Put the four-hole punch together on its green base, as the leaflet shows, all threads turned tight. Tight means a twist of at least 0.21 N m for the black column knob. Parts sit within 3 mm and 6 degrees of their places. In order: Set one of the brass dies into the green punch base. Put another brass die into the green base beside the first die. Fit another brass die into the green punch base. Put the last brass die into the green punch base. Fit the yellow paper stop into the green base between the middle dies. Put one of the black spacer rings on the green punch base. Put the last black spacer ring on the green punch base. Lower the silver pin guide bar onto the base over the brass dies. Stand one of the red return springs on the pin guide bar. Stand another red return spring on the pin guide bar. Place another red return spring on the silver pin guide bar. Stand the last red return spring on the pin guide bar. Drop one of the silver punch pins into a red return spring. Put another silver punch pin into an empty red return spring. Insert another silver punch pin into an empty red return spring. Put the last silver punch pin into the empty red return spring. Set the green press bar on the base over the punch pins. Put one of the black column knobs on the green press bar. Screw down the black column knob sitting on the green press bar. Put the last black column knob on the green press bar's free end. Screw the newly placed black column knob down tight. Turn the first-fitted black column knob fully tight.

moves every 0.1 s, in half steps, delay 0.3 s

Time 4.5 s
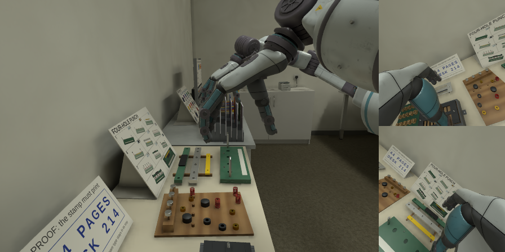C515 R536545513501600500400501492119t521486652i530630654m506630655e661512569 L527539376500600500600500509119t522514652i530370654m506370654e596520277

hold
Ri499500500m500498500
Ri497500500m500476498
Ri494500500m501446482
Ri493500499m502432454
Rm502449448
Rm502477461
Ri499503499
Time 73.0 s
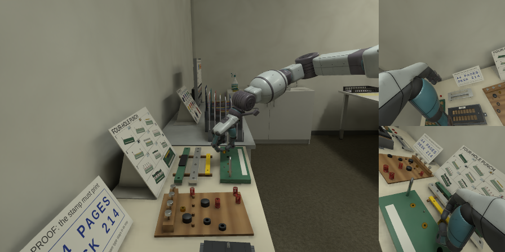C515 R538604511500600500405499468002t524540633i527572635m509555579e657514572 L529474352500600500598500521119t522514652i530370654m506370654e612472271

R510532521501514501500
R504522507501506501500
R501508501
hold
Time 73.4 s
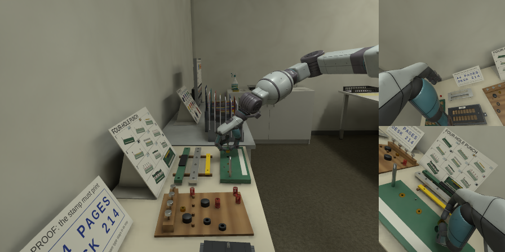C515 R543609521500600500400500491002t524540633i527572635m509555579e664512574 L529474352500600500598500521119t522514652i530370654m506370654e612472271

hold
R500500500499500499500
R499504501489500497500
R499506501477500498500
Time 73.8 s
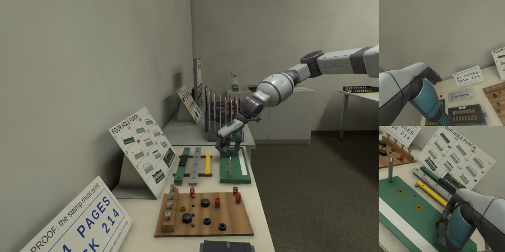C515 R544612522499600500400499494002t524540633i527572635m509555579e664513574 L529474352500600500598500521119t522514652i530370654m506370654e612472271

R500508503472500498500
R502508504473500499500
R500508503483500500500
R501508501
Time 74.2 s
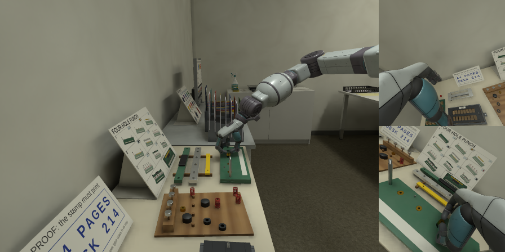C515 R544613522501600492400500494002t524540633i527572635m509555579e665513574 L529474351500600500598500521119t522514652i530370654m506370654e612472271

R500506500
R500504503
R499502504
R500502506
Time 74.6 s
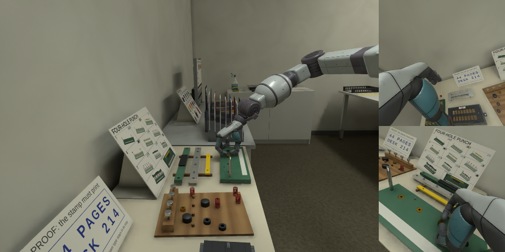C515 R544614522501598480400500494002t524540633i527572635m509555579e666513574 L529474352500600500598500521119t522514652i530370654m506370654e612472271

R500502503
R500504500
R501504496511500500500
R501502493524500501500
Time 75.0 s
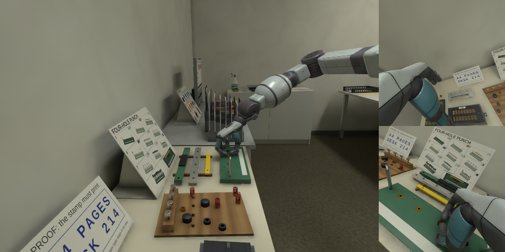C515 R544615523501598480400500494002t524540633i527572635m509555579e666513574 L529474352500600500598500521119t522514652i530370654m506370654e612472271

R501500493528500502500
R498500493526500502500
R498500496518500501500
hold
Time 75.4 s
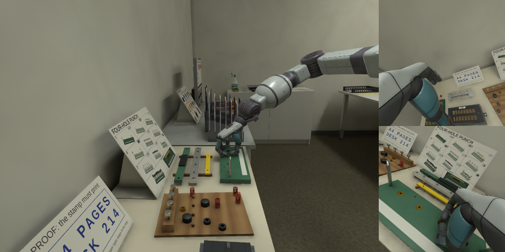C515 R544616523501599487400500494002t524540633i527572635m509555579e665513574 L529474352500600500598500521119t522514652i530370654m506370654e612472271

hold
hold
Rt500505498i501496498
Rt499500500i500499500
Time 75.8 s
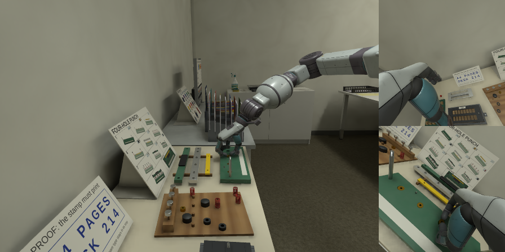C515 R544616522500600500400500494002t524540633i527572635m509555579e663514573 L529474352500600500598500521119t522514652i530370654m506370654e612472271

Rt500499500i500501500
hold
Rt501498500i500502500
Rt500497500i499506500m500499506
Rt500498500i499505500m500500507
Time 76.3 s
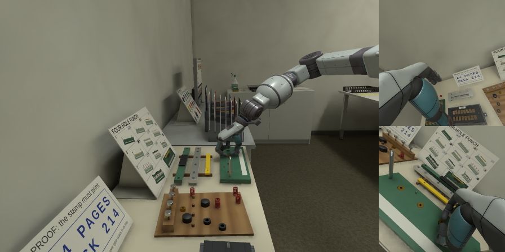C515 R544616522500600501400500494003t524540633i527572636m509555579e663514573 L529474352500600500598500521119t522514652i530370654m506370654e612472271

Rt499500500m500500507
Rt500501500m500500508
hold
Rm499500505
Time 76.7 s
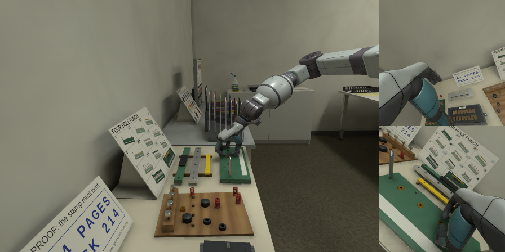C515 R544616522500600501400500494007t524538633i526577636m509554584e663514573 L529474352500600500598500521119t522514652i530370654m506370654e612472271

hold
hold
R500478497500502500500t500504500i501496500m500500501
R497456492500504500500t500505500i501495500
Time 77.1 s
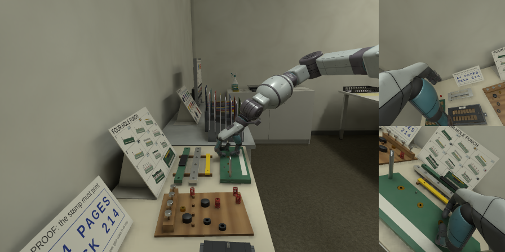C515 R544616522500600501400500494007t524539633i526578636m509554592e663514573 L529474352500600500598500521119t522514652i530370654m506370654e612472271

R487438471500514500500i501495500
R476436450500526500500t500503500i500495500
R469448434499534499500t500503500i500495500e443508487
R466464431500536497500t500503500i500495500
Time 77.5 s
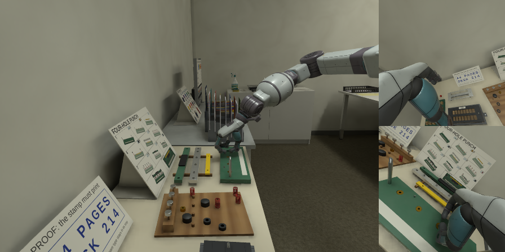C515 R544610521500600500400500496001t524542633i527574636m508554593e664513574 L529474352500600500598500521119t522514652i530370654m506370654e612472271

R463474429501538499500t500504500i501495500
R465482427501538499500t500504500i501496500
R466486429500538500500t500504500
R466490429500536500500t500504500
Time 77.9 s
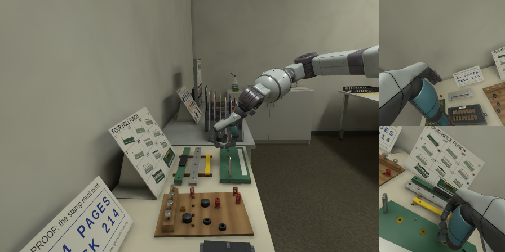C515 R537600508501600499402501520000t524545633i527568636m508554593e654514571 L529474351500600499598500521119t522514652i530370654m506370654e612472271

R466492429501536499500t500501499i500497499m500500499
R465496430501538499500t500501498i500497498m500500496e400522443
R463498429501538499500t500501498e400516437
R463498429501536499500m500500496
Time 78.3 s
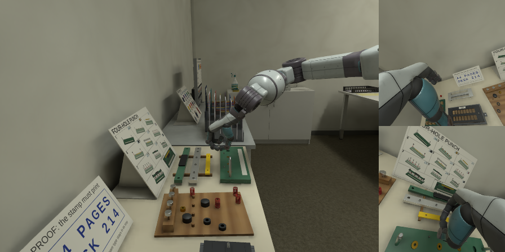C515 R531597495500600499410501543000t524549634i528566636m508554593e636519564 L529474352500600499598500521119t522514652i530370654m506370654e611472271

R466500429500536497500m500500496
R469502428500538497500
R466502429501538499500
R466504429501536499500m500500499e420518415
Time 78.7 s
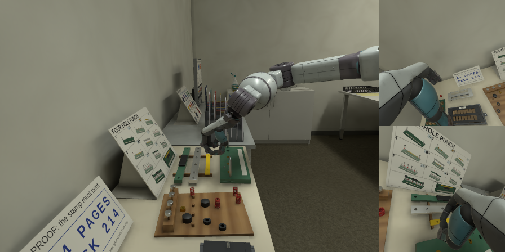C515 R522596479501600498427502568000t524548633i528565635m508554589e616523552 L529474352500600499598500521119t522514652i530370654m506370654e612472271

R466506429500536500500e426516415
R466506429500538500500e432518412
R467508430499538499500e437524407
R466506429499536499500e442506408
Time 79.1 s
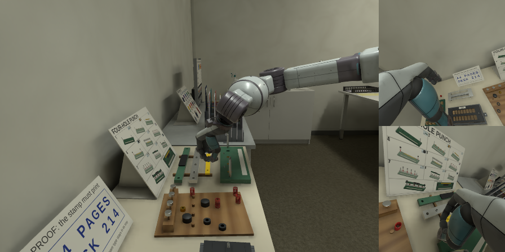C515 R515597465501600497448503585000t524548633i528565635m509554586e599528536 L529474352500600499598500521119t522514652i530370654m506370654e612472271

R467510430500536500500e440484406
R467510430500536500500e441472402
R466510431500536500500e447466402
R466510431500536500500i500499499e453464399
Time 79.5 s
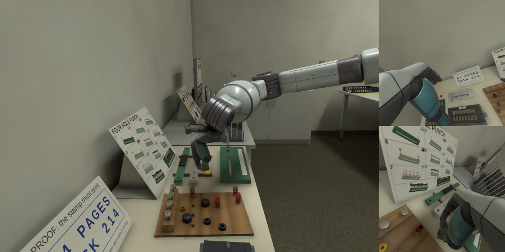C515 R508598450501600496473504596000t524548633i528565635m509554586e586532518 L529474352500600499598500521119t522514652i530370654m506370654e612472271

R469514431500536500500e458468396
R466514431499536499500e465474392
R468518433499536499500e474496392
R469522437499532501500e482516400
